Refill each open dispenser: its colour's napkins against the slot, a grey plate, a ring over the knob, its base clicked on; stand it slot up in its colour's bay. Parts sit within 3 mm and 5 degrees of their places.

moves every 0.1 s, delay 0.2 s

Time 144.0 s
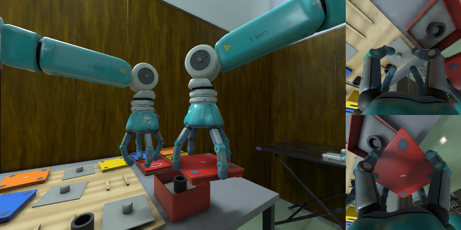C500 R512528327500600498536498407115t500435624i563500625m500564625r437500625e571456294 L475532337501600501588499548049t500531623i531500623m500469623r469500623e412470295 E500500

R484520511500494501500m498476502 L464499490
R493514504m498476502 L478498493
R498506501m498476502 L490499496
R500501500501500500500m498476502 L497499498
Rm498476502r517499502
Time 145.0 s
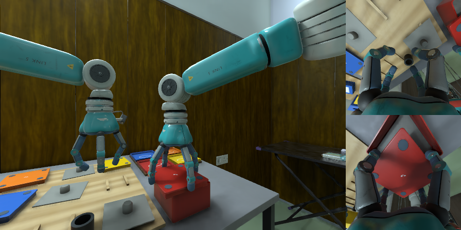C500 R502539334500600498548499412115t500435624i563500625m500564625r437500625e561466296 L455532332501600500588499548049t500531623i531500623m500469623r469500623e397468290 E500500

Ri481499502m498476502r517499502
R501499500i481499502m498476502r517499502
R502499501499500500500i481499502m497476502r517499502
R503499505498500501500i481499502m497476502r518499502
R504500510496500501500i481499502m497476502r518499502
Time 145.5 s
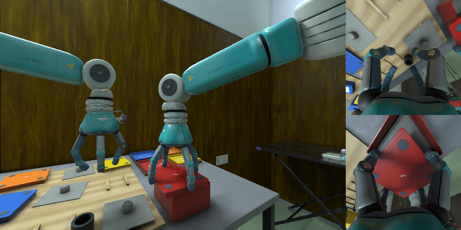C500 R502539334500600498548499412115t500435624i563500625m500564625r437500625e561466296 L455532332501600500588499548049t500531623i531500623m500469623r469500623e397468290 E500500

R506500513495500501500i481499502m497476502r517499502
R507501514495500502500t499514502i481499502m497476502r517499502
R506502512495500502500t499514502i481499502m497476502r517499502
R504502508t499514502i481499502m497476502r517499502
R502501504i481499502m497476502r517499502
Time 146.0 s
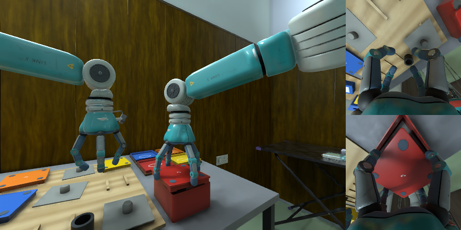C500 R505539340498600491548493413115t500435624i563500625m500564625r437500625e559471297 L455532332501600500588499548049t500531623i531500623m500469623r469500623e397468290 E500500

R501500502i481499502m497476502r517499502
R500500501t499514502i481499502m497476502r517499502
R500499501t499514502i481499502m497476502r517499502
R501498502t499514502i481499502m497476502r517499502
R501498503t499514502i481499502m497476502r517499502
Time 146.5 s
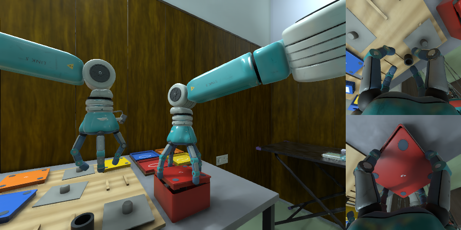C500 R506541343497599488548491413115t500435624i563500625m500564625r437500625e557474297 L455532332501600500588499548049t500531623i531500623m500469623r469500623e397468290 E500500

R501499502t499514502i481499502m497476502r517499502
R501499502t499514502i481499502m497476502r517499502
R501498502t499514502i481499502m497476502r517498502
R501499501t499514502i481499502m497476502r517498502
R501500501t499514502i481499502m497475502r517498502
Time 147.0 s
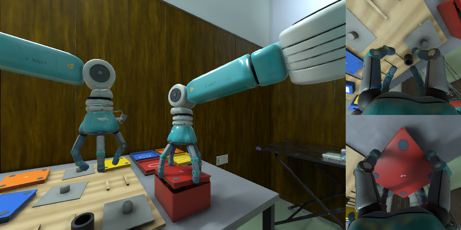C500 R506541344497599488548491413115t500435624i562500625m500564625r437500625e556475297 L455532332501600500588499548049t500531623i531500623m500469623r469500623e397468290 E500500

R501500501t499514502i481499502m497475502r518498502
R500500501t499514502i482499502m497476502r518498502
R500500501t499514502i482499502m497476502r518498502
R500501501501500500500t499514502i482499502m497475502r518498502
R500501500502500499500t499514502i482499502m497475502r518498502
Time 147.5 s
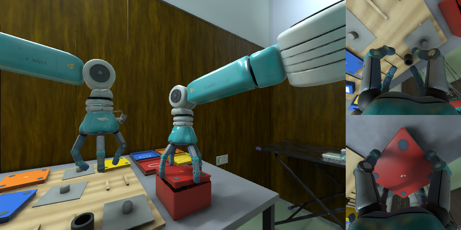C500 R507542345497599488548491413115t500435624i563500625m500564625r437500625e555476297 L455532332501600500588499548049t500531623i531500623m500469623r469500623e397468290 E500500

R501502500503500499500t499513502i482499502m497475502r518498502
R501502499504500499500t499513502i482499502m497475502r518498502
R501502499504500499500t499513502i482499502m497475502r518498502
Rt499514502i482498502m497475503r518498502
Rt499514502i482498502m497475503r518498502
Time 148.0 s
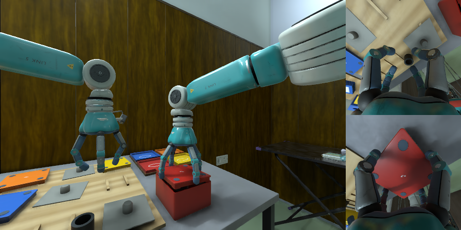C500 R506542346498600492548494413115t500435624i562500625m500564624r437500625e556475297 L455532332501600500588499548049t500531623i531500623m500469623r469500623e397468290 E500500

Rt499514502i482498502m496475503r518498502
Rt499513502i482498502m496475503r518498502
Rt499508502i489499502m498485503r511499502
R501500499t500501500i498500500m500497500r502500500
Rt500499500i501500500m500501500r499500500
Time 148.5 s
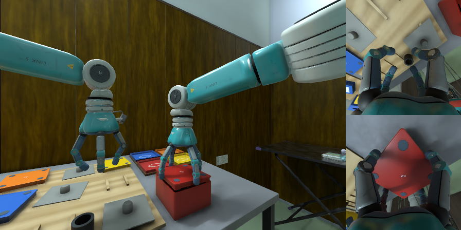C500 R506542346498600494548495412116t500435624i562500625m500564624r437500625e557475297 L455532332501600500588499548049t500531623i531500623m500469623r469500623e397468290 E500500

R500499499t500498500i503500500m500503500r498500500
R500498499501500499500t500497500i504500501m500503501r497500501
R500496499504500498500
R500494499506500498500t500497500i501500500m500500501
R500491499i501500499m500500499r499500499
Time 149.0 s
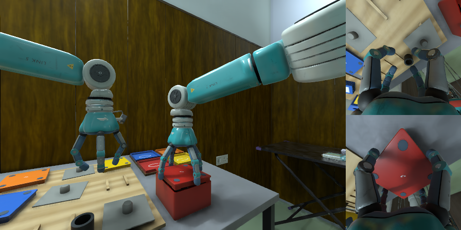C500 R507542345499600495548496412123t500432624i567500625m500569624r433500624e557473297 L455532332501600500588499548049t500531623i531500623m500469623r469500623e397468290 E500500

R500489499502498500500i502500499m500501499r498500499
R500488499501494500500t500500499i503500499
R500489499500486500500m500502499r497500499
R500493499500474500500i502500499
R500497499500466500500
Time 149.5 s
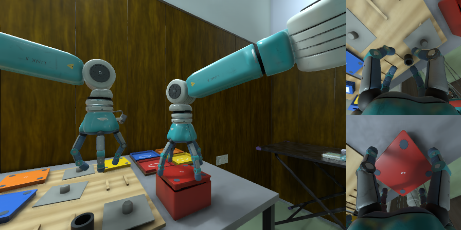C500 R507538346501600500552500414126t500429624i569500624m500569624r431500624e559470297 L455532332501600500588499548049t500531623i531500623m500469623r469500623e397468290 E500500

R500499499500463500500
R500499499500465500500
R500499499500474500500
R500500499500484500500t500503500i497500500m500497500r503500500
R500501500500493500500t500505501i493500502m500494502r506500502
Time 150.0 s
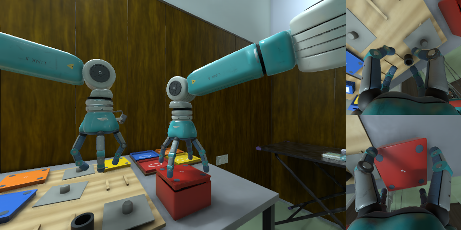C500 R507537345500600500593500462126t500430623i571500623m500570623r430500623e560471297 L455532332501600500588499548049t500531623i531500623m500469623r469500623e397468290 E500500

R500504499500498500500t500502500i499500500m500499500r501500500
R500507499t500502501i497500501m500497501r503500501
R500509499t500507502i489500502m500489502r511500502e497503500
R500510499t500514502i479500503m500479503r521500503
R500511499t500515502i478500502m500478502r525500503
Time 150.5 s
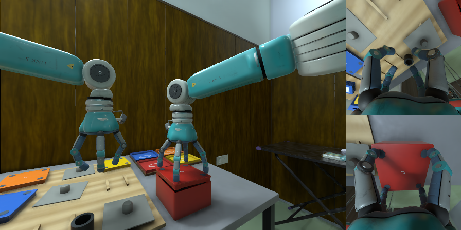C500 R507539346500600500596500472120t500433624i567500624m500567624r432500624e560472297 L455532332501600500588499548049t500531623i531500623m500469623r469500623e397468290 E500500

R500514499
R500517500t500504501i490500501m500483502r518500503
R500518500t500498500i498500501m500489502r512500502
R500522500t500495499i502500500m500493501r508500501
R500523500t500493499i505500500m500496501r505500501
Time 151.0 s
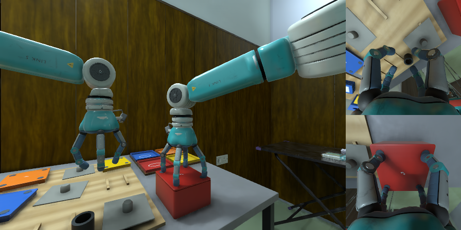C500 R507541346499600501596501472104t500445626i554500626m500563625r436500624e559473298 L455531332501600500588499548049t500531623i531500623m500469623r469500623e397468290 E500500

R500524500t500493499i507500499m500498500r503500501
R500524500t500494499i509500499m500499500r501500501
Ri510500499m500501500r501500501
Rt500497499i511500499m500502500r500500501
Rt500499499i509500499m500500499r502500500
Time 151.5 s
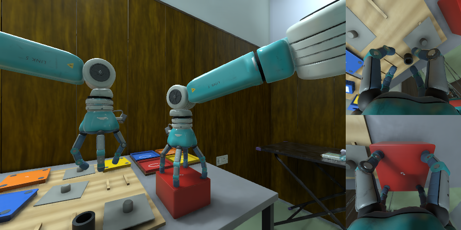C500 R507542347500600502596501472112t500438625i554500625m500563624r435500623e559473298 L455531332501600500588499548049t500531623i531500623m500469623r469500623e397468291 E500500

R500522499
R500517499t500497500i511500500m500502500r499500501
R500511500t500493500i514500500m500506500r495500501
R501503500t500492499i515500499m500508499r493500500
R500497498t500494499i510500498m500507499r494500500
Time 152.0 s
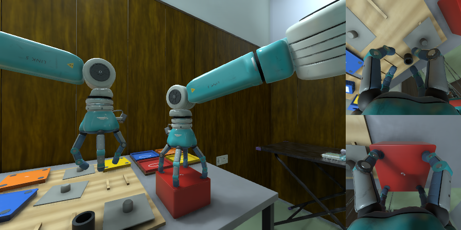C500 R506542346500600501596500472118t500434624i561500624m500565624r434500623e559473298 L455531332501600500588499548049t500531623i531500623m500469623r469500623e397468290 E500500

R500493497501501500500t500496499i506500498m500506499r494500499
R499491498501508500500t500499500i502500500m500502500
R500493499500521500500r500500501
R500496500500533500500i499500501r501500501
R500497500500540500500t500501500
